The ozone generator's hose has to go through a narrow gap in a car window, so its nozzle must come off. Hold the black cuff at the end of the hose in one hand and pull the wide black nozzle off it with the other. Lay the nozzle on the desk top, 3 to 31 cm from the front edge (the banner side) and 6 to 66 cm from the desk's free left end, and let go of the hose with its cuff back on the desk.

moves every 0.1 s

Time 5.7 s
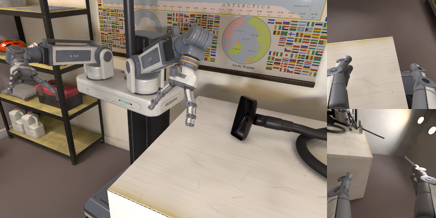C527 R381586458559531425434466433126t500425646i512574647m488574647e360571523 L505586416466585461422497562126t500575645i512426647m488426647e517545460

R500499501t500501500i500499500m500499500 L500499501t500499500i500501500m500501500
R504499497498499501500t500509500i500491500m500491500 L508498501500502499500t500491500i500509500m500509500
R511499492495498503500t500512500i500488500m500488500 L521496502500504497500t500488500i500512500m500512500
R519498485492497506500t500511499i500489499m500489499 L535494502500507496500t500489500i500511500m500511500
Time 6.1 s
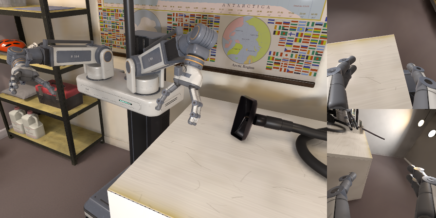C527 R383586456559530425435463434115t500433646i512565647m488565647e362572522 L509586416466586462424499565115t500567646i512434647m488434647e520544460

R524498481490496508500t500508499i500490499m500490499 L545493503499509495500t500492500i500511500m500511500
R528498478488495509500t500506500i500489500m500489500 L550492504499510494500t500494500i500511500m500511500
R529498477488495509500t500506500i500488500m500488500 L551492505500511493500t500494500i500511500m500511500
R530499477488496509500t500506500i500495500m500495500 L551493505500511493500t500494500i500510500m500510500
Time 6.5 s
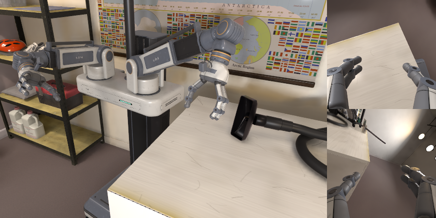C527 R396585446561525425447442438089t500444646i512550647m488550647e369573514 L533583417469589467436506576090t500557646i512449647m488449647e536540457

R531500478487496509500t500507500i500495500m500495500 L552495506500511493500t500493500i500504500m500504500
R532500478487496509500t500508500i500496500m500496500 L552496508499511493500t500492500i500504500m500504500
R533501478487496509500t500501500i500496500m500496500 L551497510499511493500t500499500i500501500m500501500
R534502479488496509500t500516500i500484499m500484499 L550498512500511492500t500492500i500511499m500511499
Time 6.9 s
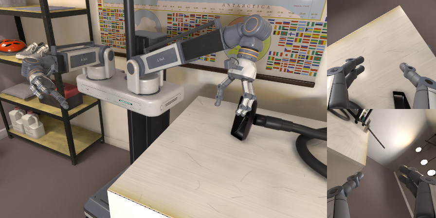C527 R410586436563519425460425447079t500450646i512546647m488546647e379576506 L555582421472591470450513586080t500551646i512454647m488454647e554537456

R535502480488496509500t500503500i500499500m500499500 L550499513500512492500t500499500i500501500m500501500
R536503481488496510500t500502500i500499500m500499500 L549501515500512492500t500498500i500502500m500502500
R537504481487497510500t500496499i500506500m500506500 L548502517499512492500t500499499i500496500m500496500
R538504482487497510500t500498500i500504500 L547504519499512492500
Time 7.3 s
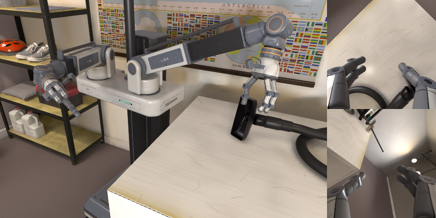C527 R426587427564514425474412461072t500454645i512543646m488543646e390580498 L576583427478594474468518593074t500547646i512456647m488456647e570536458

R538506482488497510500t500499500m500503500 L546506521500513492500
R539507483488497510500 L545508523500513492500
R541508484488497510500 L543510525499512492500
R542509486488497510500 L541512528499512491500
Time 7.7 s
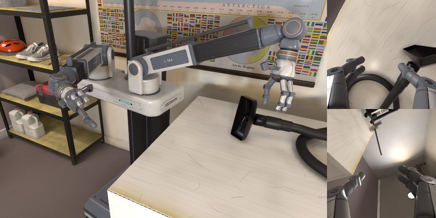C527 R444591419566511426490403476075t500453646i512545646m488545646e403584490 L596588437484596477488521597074t500546645i512455646m488455646e584538464

R542510487488497510500 L538515531500513491500
R541511488489497510500 L535517533500513492500
R541512489489498510500 L532519535499512492500
R538511491490498509500 L528519534499511493500
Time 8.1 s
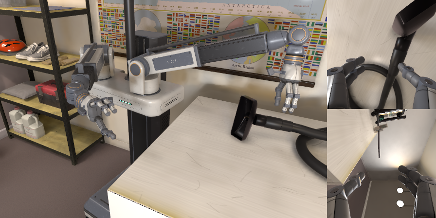C527 R460595414567509427503400491075t500453646i512545646m488545646e417589484 L609595449491597478506522597074t500546645i512455646m488455646e594543474

R534511493491498509500 L524518532500510493500
R528509494493498507500 L520515527500508494500
R522506495494499505500 L515512521500506495500
R514504497496500504500 L509507513500504497500
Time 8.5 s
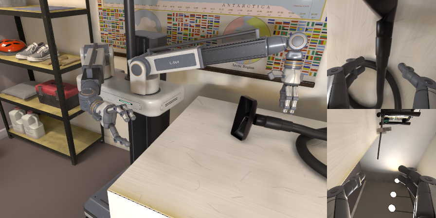C527 R473600411568508427514401503075t500453646i512545646m488545646e427593480 L619603461497598479521522595074t500546645i512455646m488455646e599549484

L503502506
R500499501 L500499502
hold
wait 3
R498497501 L498497501
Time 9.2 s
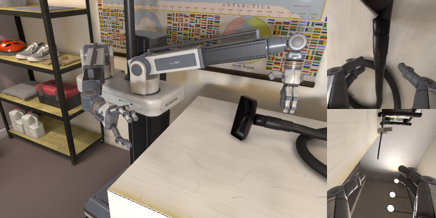C527 R474600411568508427516401503075t500453646i512545646m488545646e428593480 L620603461497598479521521595074t500546645i512455646m488455646e599550485

hold
L498497501
hold
hold
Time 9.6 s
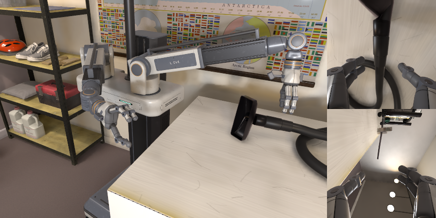C527 R474600411568508427516401503075t500453646i512545646m488545646e428593480 L620602461497598479521521595074t500546645i512455646m488455646e599550485

R499499501 L499511497t500495500i500505500m500505500
L499524493
L499532492t500495500i500505500m500505500
L499531492t500499500i500501500m500501500
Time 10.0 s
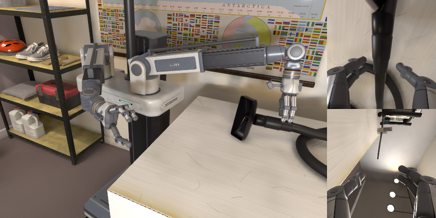C527 R474600411568508427516401503075t500453646i512545646m488545646e428593480 L620613459497598479521521595065t500541645i512459647m488459647e599557483

L499526494t500490499i500508499m500508499
L499519496t500498500i500503500m500503500
L499509498t500490499i500508499m500508499
Lt500503501i500499501m500499501
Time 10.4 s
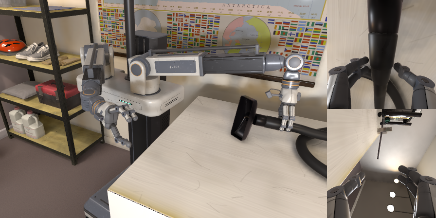C527 R474600411568508427516401503075t500453646i512545646m488545646e428593480 L619620457497598479521521595052t500534645i512465646m488465646e599565481

hold
hold
Lt500498500i500502500m500502500
Lt500495500i500505500m500505500
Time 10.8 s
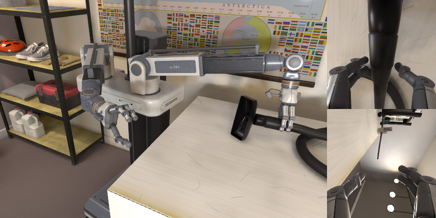C527 R474600411568508427516401503075t500453646i512545646m488545646e428593480 L619620457497598479521521595056t500537646i512464647m488464647e599565481

Lt500495500
Lt500495500i500505500m500505500
Lt500495500i500506500m500506500
Lt500494500i500506500m500506500
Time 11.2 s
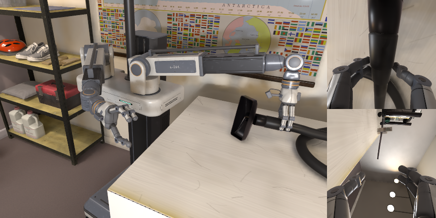C527 R474600411568508427516401503075t500453646i512545646m488545646e428593480 L619620457497598479521521595044t500531646i512470647m488470647e599565481

Lt500494500i500506500m500501500
L499499501t500489497i500508498m500508498
Lt500474491i500520494m500521494
Lt500462481i500531488m500532488
Lt500461480i500532487m500533487
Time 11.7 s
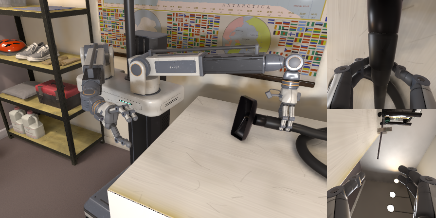C527 R474600411568508427516401503075t500453646i512545646m488545646e428593480 L619620457497598479521521595039t500528645i512472647m488471646e599565481

Lt500461480i500533487m500534487
hold
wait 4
R501499502500499500500 L495492499501499500500
R505500504 L489484497501496501500
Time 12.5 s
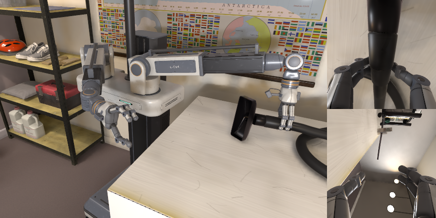C527 R474600411568508427516401503075t500453646i512545646m488545646e428593480 L618619456497598480520520596039t500527645i512472647m488471646e598564481

R510500506500498500500 L479479494502492501500
R513501508500497499500 L470476492503487501500
R516502509500497499500 L465480491503484502500
R519502510500496500500 L463486490503483502500
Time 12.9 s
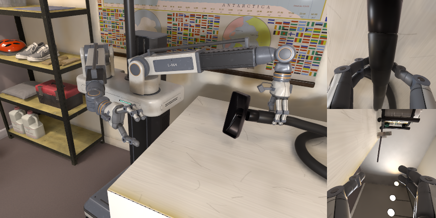C527 R480601414571508430515401504075t500453646i512545646m488545646e431594481 L608611453499598482504518598039t500527645i512472647m488471646e587557477

R522501512500496500500 L464493490504482502500
R522502512500496500500 L464495490504481502500
R523502512500496500500 L464496490504482503500
R522502512500496500500 L464497490504482503500
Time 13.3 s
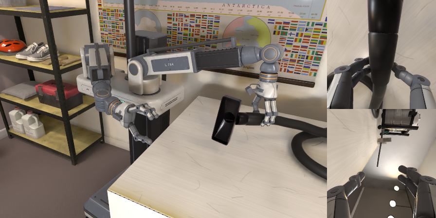C527 R491602419575508434515401505075t500453646i512545646m488545646e437595483 L591610448499599489474511596039t500527645i512472647m488471646e573556471

R523502512500496500500 L464498490504481503500
R523503512500496500500 L464498490504481502500
R523503511500496500500 L464497490504481502500
R523502510500496500500 L464497490504481503500
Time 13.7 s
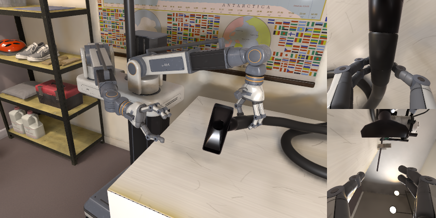C527 R501604424579508439515401505075t500453646i512545646m488545646e444596485 L576610443499600494449505586039t500527645i512472647m488471646e560556465

R523501509500496500500 L464497491504481503500
R523502508500496500500 L465497491504481502500
R522501505500497500500 L464497490504481502500
R520501502500498500500 L464498490504481502500
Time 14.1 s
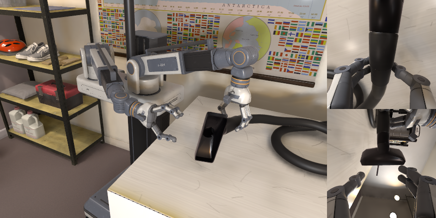C527 R511605426581508443514401506075t500453646i512545646m488545646e451597484 L561609439497600500429498570039t500527645i512472647m488471646e548555459

R518500500500498500500 L466498491503481503500
R515500499 L469497492503482503500
R512499499 L474497493503485502500
R510499499499499500500 L478498495502488501500
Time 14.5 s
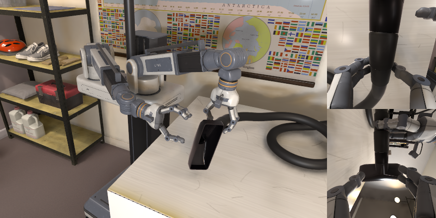C527 R518605426582508444514401506075t500453646i512545646m488545646e456598483 L549609435494600503415493553039t500527645i512472647m488471646e539555454

R506499500 L486498497501492501500
R502499500
L499498501500498501500
R499498501
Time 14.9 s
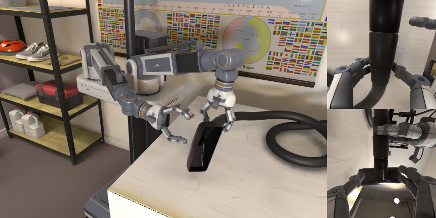C527 R519606425583508444514401507075t500453646i512545646m488545646e458598482 L547609435494600504413492549039t500527645i512472647m488471646e537556453

hold
hold
R510500494501501499500t500505500i500495500m500495500
R522502488502502499500
R529503485503502499500t500505500i500495500m500495500 L499498501
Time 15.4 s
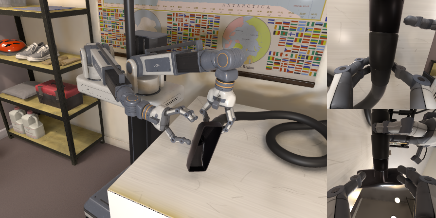C527 R523606422582508443514401505068t500457646i512542646m488542646e462598479 L547609435493600504413492549039t500527645i512472647m488471646e537556453

R528503485503502500500t500501500i500499500m500499500
R523502487502502500500t500510499i500492500m500492500
R517501491t500502500i500497500m500498500
R508500496t500510498i500492499m500492499
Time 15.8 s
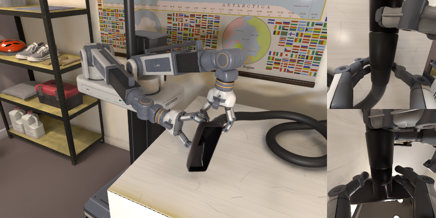C527 R534608416581510442513401502057t500463645i512537647m488537647e472599474 L547609435493600504413492549039t500527645i512472647m488471646e537556453

Rt500498500i500501500m500501500
hold
Rt500495501
Rt500504500i500496500m500496500
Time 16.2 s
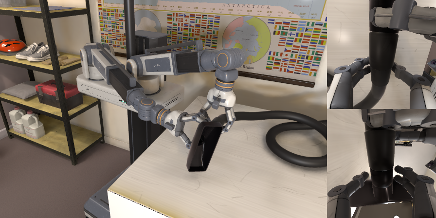C527 R534608416581510442514401502058t500462645i512537647m488537646e473599474 L547609435493600504413492549039t500527645i512472647m488471646e537556453

Rt500505500
Rt500505500i500495500m500495500
Rt500505500i500495500m500495500
Rt500505500i500495500m500495500
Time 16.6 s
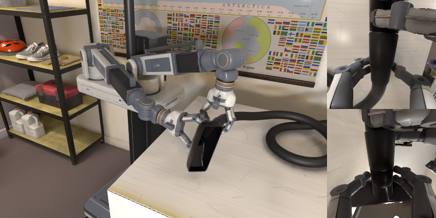C527 R534608416581510442514401502049t500467645i512533647m488532646e473599474 L547609435493600504413492549039t500527645i512472647m488471646e537556453

Rt500505500i500495500m500495500
Rt500505500i500495500m500495500
Rt500501500i500499500m500499500
Rt500515495i500489497m500489497
Rt500530487i500477492m500477492
Rt500539480i500469488m500469488
hold
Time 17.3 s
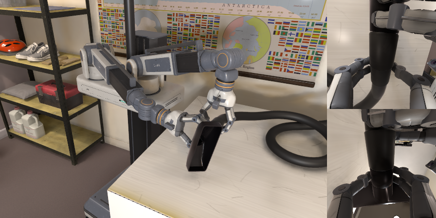C527 R534608416581510442514401502037t500474644i512527646m488527646e473599474 L547609435493600504414492550039t500527645i512472647m488471646e537556453

Ri500468488m500469488
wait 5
R499498501
R497498497
R494497493
R491497488
